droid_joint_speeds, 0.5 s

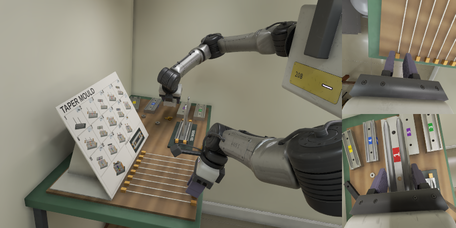R joints 61 67 -86 107 52 -112 -26, 394 -490 135, -25 -65 -71, -93 36 0, 56. L joints 74 30 -111 115 43 -65 78, 437 74 68, 32 -12 -94, -36 -93 0, 23. Torso joints 399. Base. Camera 658 657 542, -21 -90 -38, -98 19 8

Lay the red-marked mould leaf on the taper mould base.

[0.90, -0.39, -0.81, 0.24, 0.72, -0.07, 0.65, 0.51, 0.00, 0.00, 0.00, 0.01, 0.00, 0.00, 0.00, 0.76, -0.002, 0.000, 0.000, 0.000]
